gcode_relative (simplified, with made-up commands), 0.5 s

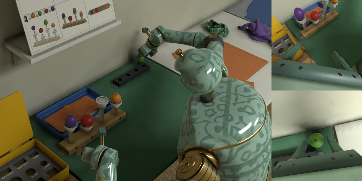R 491 -707 35, 43 -23 -87, -47 -89 0, 69. L 469 121 133, 34 -65 -68, -94 -22 -26, 110. Base. Camera 172 1055 1172, 15 -78 -60, -97 -24 7

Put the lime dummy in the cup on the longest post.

T1 G91 G1 X2.9 Y-0.7 Z-6.6
T2 G91 G1 X0.0 Y0.0 Z0.0 A0.0 B0.0 C0.0 S110.0
